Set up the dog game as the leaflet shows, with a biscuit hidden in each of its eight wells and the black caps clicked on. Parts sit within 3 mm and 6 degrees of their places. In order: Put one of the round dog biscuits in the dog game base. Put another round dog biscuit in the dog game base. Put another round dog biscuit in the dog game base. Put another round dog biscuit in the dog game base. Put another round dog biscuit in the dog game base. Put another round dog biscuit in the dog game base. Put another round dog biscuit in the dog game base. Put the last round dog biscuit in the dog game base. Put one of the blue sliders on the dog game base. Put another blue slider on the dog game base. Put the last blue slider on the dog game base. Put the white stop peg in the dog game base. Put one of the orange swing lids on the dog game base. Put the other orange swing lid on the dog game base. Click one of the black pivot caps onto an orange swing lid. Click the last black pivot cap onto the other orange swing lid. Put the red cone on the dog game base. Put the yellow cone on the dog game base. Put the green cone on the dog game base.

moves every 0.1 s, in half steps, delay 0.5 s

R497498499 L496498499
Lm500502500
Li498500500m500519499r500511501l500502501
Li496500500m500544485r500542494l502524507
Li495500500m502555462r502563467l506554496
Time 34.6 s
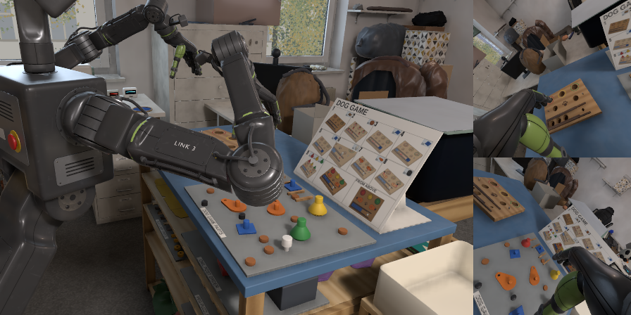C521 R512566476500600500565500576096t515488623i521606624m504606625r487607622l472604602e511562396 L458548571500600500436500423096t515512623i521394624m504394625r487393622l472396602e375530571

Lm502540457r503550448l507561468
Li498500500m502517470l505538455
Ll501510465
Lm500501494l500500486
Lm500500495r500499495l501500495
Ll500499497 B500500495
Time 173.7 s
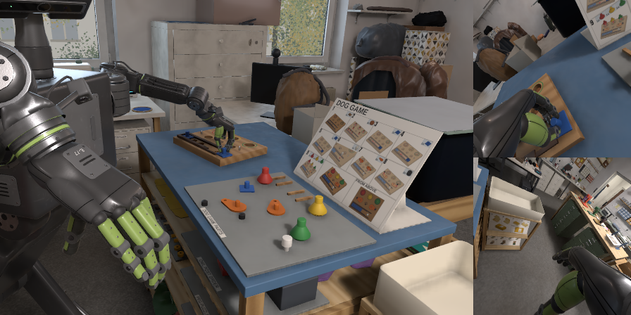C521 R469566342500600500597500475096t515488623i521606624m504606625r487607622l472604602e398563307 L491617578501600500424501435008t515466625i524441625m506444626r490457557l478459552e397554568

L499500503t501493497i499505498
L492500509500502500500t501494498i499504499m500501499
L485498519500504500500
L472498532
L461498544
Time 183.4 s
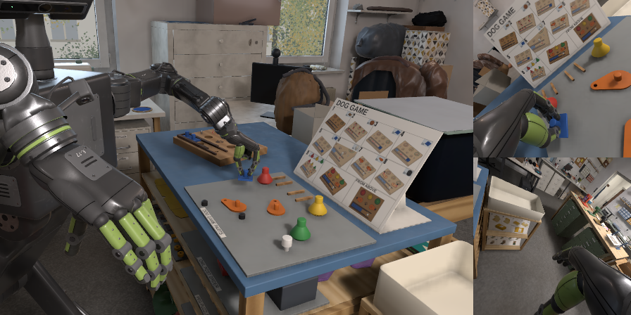C521 R470566341500600500597500475096t515488623i521606624m504606625r487607622l472604602e399563307 L510612525500600500405500468008t514466624i524444626m506442625r490459557l478459552e428553571

L471496593499536498500e455502489
L471496593501536497500e466512492
L473500586502532499500e484518497
L475504575500528500500
L484510549500520500500
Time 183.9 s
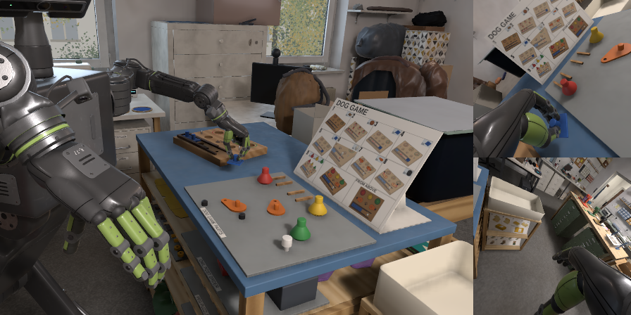C521 R469566342500600500597500475096t515488623i521606624m504606625r487607622l472604602e398563307 L501612551499600500400499499008t515466624i524444626m506442625r490458556l478458551e404550570

L493512525502512499500
L498508507
hold
hold
hold
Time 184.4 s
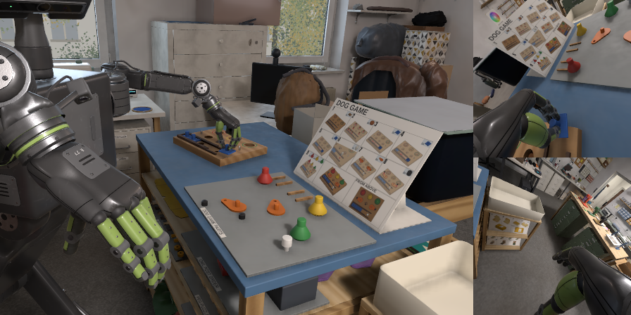C521 R469566342500600500597500475096t515488623i521606624m504606625r487607622l472604602e398563307 L494612573500600500403500525008t515466624i524444626m506442625r490457556l478458551e399554569

hold
hold
L501498497
hold
L501498497
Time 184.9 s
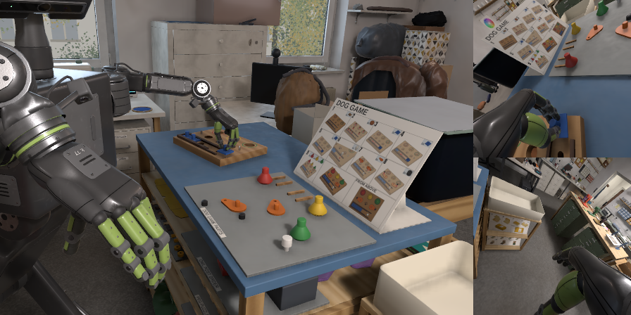C521 R469566342500600500597500475096t515488623i521606624m504606625r487607622l472604602e398563307 L493614577500600500405500530008t515466624i524444626m506442625r490457556l478458551e399556569

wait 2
L501504497500494500500
L501508497498490501500
L501510497
L499512498500498500500
L503506501502502499500
L503500503500506500500
L501498502500508500500
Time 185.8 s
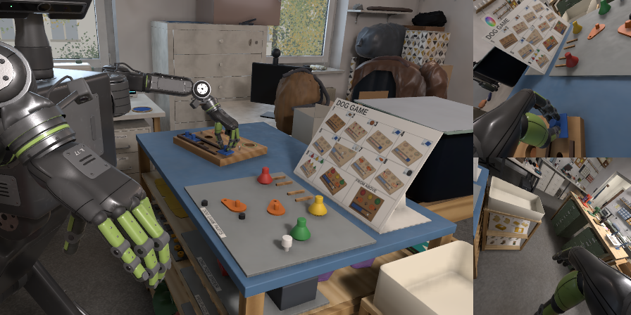C521 R469566342500600500597500475096t515488623i521606624m504606625r487607622l472604602e398563307 L493615576500600500404500527008t515466624i524444626m506442625r490457556l478458551e399555569

L497498503500510500500
L493498504500514500500
L489500506500514500500
L483502512500514500500
L481502514500512500500
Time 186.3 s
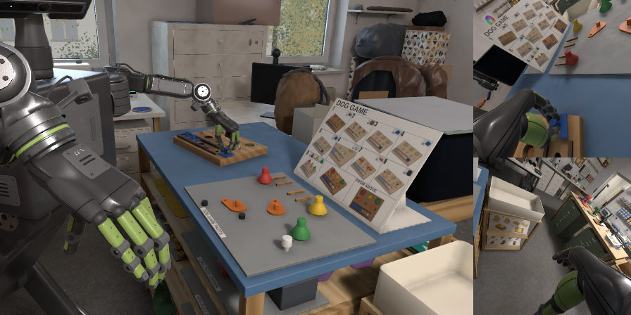C521 R469566342500600500597500475096t515488623i521606624m504606625r487607622l472604602e398563307 L494617577500600500404500529008t515466624i524444626m506442625r490457556l478458551e400556569

L488500510
hold
hold
Li499505498
L500500500
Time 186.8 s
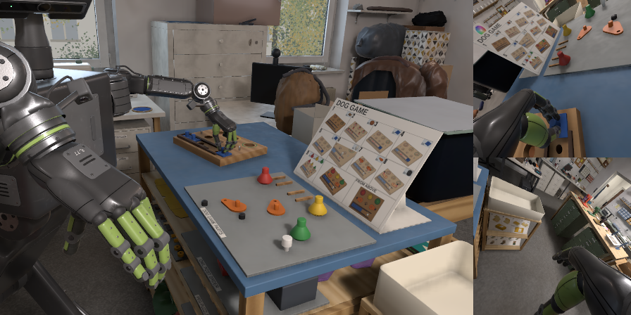C521 R469566342500600500597500475096t515488623i521606624m504606625r487607622l472604602e398563307 L490617580500600500409501541008t515466624i524444626m506442625r490457556l478458551e400558569

L494500506502502499500
L484498516
L474498529
L465500541
L454500552
L446498561
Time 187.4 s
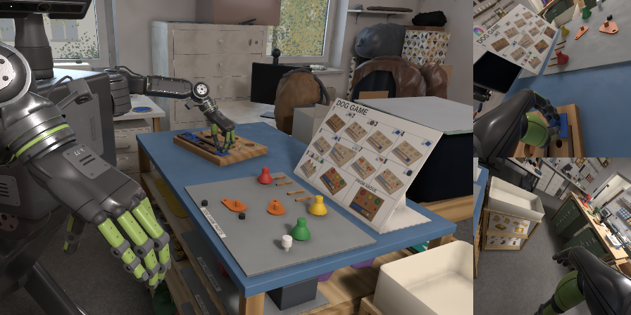C521 R469566342500600500597500475096t515488623i521606624m504606625r487607622l472604602e398563307 L489617581500600500409500542008t515466624i524444626m507442625r490457556l478458551e399558569

L446498561
L451498557
L457498549
L464498539
L477498526
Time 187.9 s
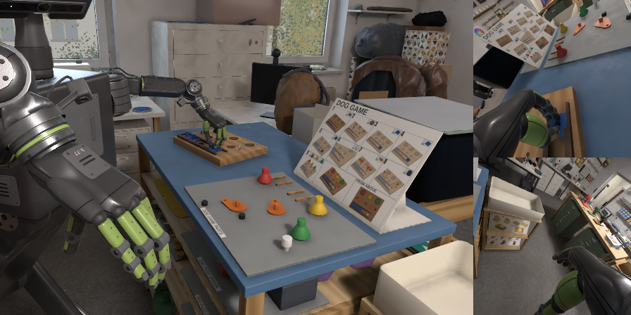C521 R469566342500600500597500475096t515488623i521606624m504606625r487607622l472604602e398563307 L478617593501600500409500542007t515465624i524444625m507442625r490457556l478458551e395560567

L486498517t500494498i499504499
L494498506r499500501
L498498501l500501501
Lm499503499r500500501
hold
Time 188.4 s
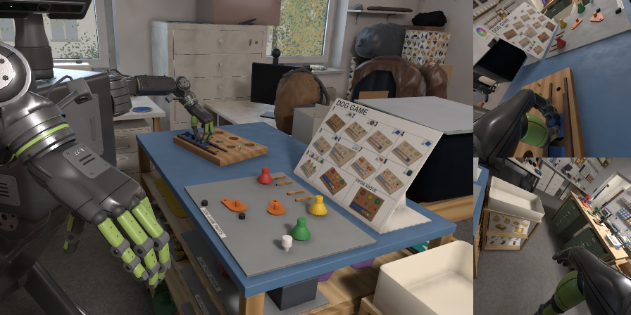C521 R469566342500600500597500475096t515488623i521606624m504606625r487607622l472604602e398563307 L467617605501600500409501542007t515465624i524444625m507441625r490457556l478458551e394561567

Lt501495499i499503499m500502499
Lt501498500i500501500m501501500
Lt500501500i500499500m501499500
Lt500503500i500497500m500497500
Lt500505500i500495500m500495500
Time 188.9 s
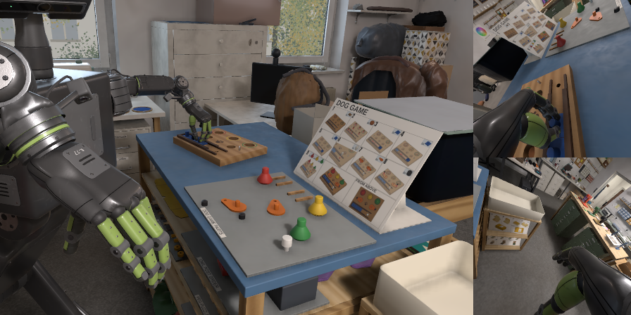C521 R469566342500600500597500475096t515488623i521606624m504606625r487607622l472604602e398563307 L466617607500600500409500542008t514466624i524444626m506442625r490458557l478459552e395561567

Lt500506500i501489500m500493500r500501504l501501502
Lt500503500i499492500m500496500l501502503
Li499496499l501501505
L501494497t500504500i499495499m500495500r500500502l500501504
L503478495r500500502l500500504
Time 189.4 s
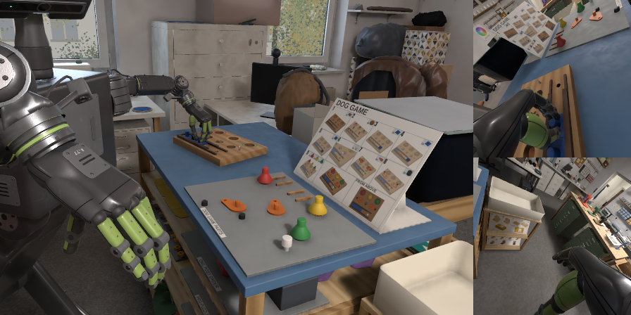C521 R469566342500600500597500475096t515488623i521606624m504606625r487607622l472604602e398563307 L466617607500600500409500542014t515469624i524441626m506439625r490458557l478459552e395561567

L504464486500502500500i500496500r500500502l500500502
L517464453500504500500r500500502l500500502
L531474419501504502500t501501500r500500502
L538486402501506502500
L541494397500506500500r500501501l501500500
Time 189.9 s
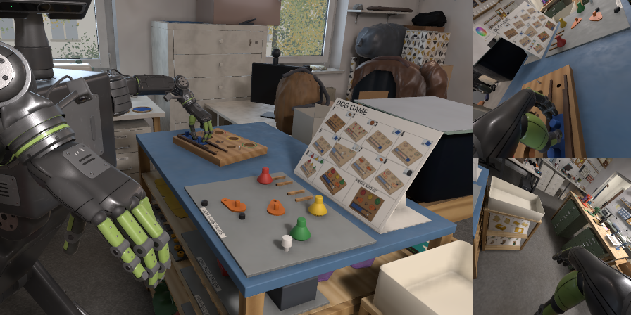C521 R469566342500600500597500475096t515488623i521606624m504606625r487607622l472604602e398563307 L466616606500600500409500542029t514475624i524431625m507431625r490459562l478461558e394560567

L541498397497506499500r500501501
L542498399498506501500r500501501
L542500399500506500500
L541500397499506498500r500500501
L541498397498506501500e524496509
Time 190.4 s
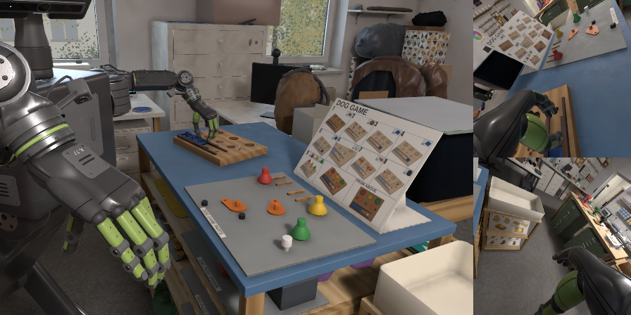C521 R469566342500600500597500475096t515488623i521606624m504606625r487607622l472604602e398563307 L474610586500600501411499546032t515477624i524429625m507430625r490459565l478461560e389557566

L540498399500506500500
L542498399500506500500
L539500398500506500500
L540500399499506498500
L540498399497506499500
